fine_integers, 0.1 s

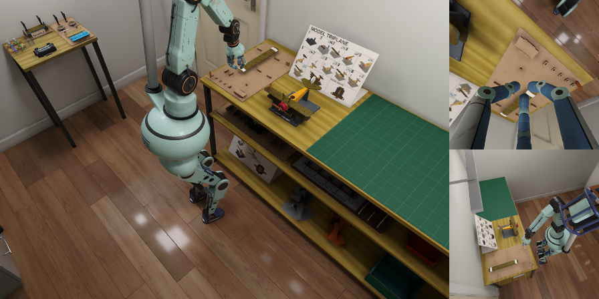R 344 110 977, 22 5 -97, -32 95 -2, 16, tips 0 -16 147, 14 8 147, -13 8 146. Base. Camera -410 -1110 2016, 30 57 -77, 86 -51 -4
34428,11021,97661,-4797,28726,248,1572,0,-1646,14690,1373,784,14668,-1331,757,14646,0,0,0

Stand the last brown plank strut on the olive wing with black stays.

32555,15884,96490,-5503,28754,849,1587,0,-1567,14690,1334,713,14688,-1344,755,14643,-1,1,0
